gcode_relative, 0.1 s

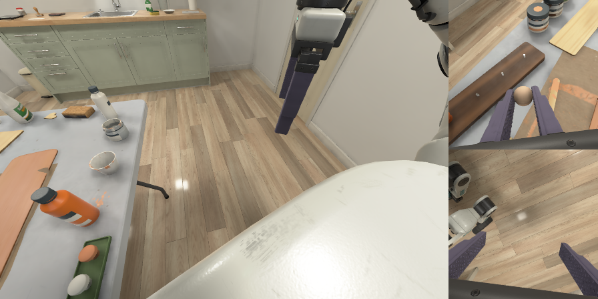R 319 -304 248, 0 0 -100, 67 -74 0, 128. L 532 649 120, 60 28 -75, 44 -90 1, 30. Base. Camera 137 -40 437, 57 -34 -75, -51 -86 0

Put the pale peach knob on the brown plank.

T2 G91 G1 X10.4 Y14.4 Z-6.7 A0.1 B-0.2 C7.0 S20.3
